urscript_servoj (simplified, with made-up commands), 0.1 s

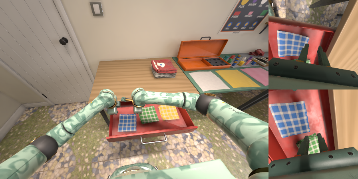R joints 63 25 -84 98 72 -93 15, 475 -63 787, 26 7 -96, 96 -5 26, 26. L joints 43 18 -55 97 64 -107 -4, 489 69 788, 26 -10 -96, 96 -4 27, 28. Torso joints 312. Base. Head -8 48. Camera 155 -11 1346, 66 -9 -74, -14 -99 0
right: servoj([1.1048, 0.4292, -1.4674, 1.7176, 1.2485, -1.6173, 0.2680])
right: rq_move(194)
left: servoj([0.7545, 0.3211, -0.9679, 1.6858, 1.1194, -1.8693, -0.0687])
left: rq_move(190)
set_torso([0.312])
set_base([0.000, 0.000, 0.0000])
set_head([-0.1386, 0.8365])

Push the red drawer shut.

right: servoj([1.1239, 0.4562, -1.4618, 1.7767, 1.2851, -1.6587, 0.3028])
right: rq_move(187)
left: servoj([0.7605, 0.3409, -0.9563, 1.7442, 1.1706, -1.9345, -0.0228])
